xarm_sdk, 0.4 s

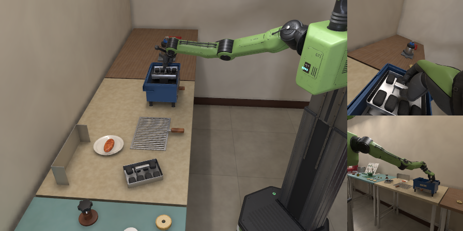R 435 -758 162, 20 -16 -97, -50 -86 4, 7, tips 16 36 124, 24 57 125, 7 57 125, -10 43 55. Base. Camera 1030 752 945, -32 -75 -57, -92 40 -1
arm.set_servo_cartesian([434.8, -757.5, 162.2, 177.6, -14.5, -29.6])
arm.set_gripper_position(58)
arm.move_thumb(16.0, 35.6, 123.8)
arm.move_index(24.0, 56.9, 125.3)
arm.move_middle(7.1, 57.5, 125.1)
arm.move_ring(-10.0, 43.1, 55.3)
base.move(0.0, 0.0, 0.0)

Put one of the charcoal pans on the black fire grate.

arm.set_servo_cartesian([434.6, -757.3, 139.2, 177.4, -14.4, -29.6])
arm.set_gripper_position(0)
arm.move_thumb(20.2, 56.9, 115.7)
arm.move_index(21.4, 44.5, 120.1)
arm.move_middle(5.5, 48.7, 120.6)
arm.move_ring(-10.0, 42.6, 55.7)
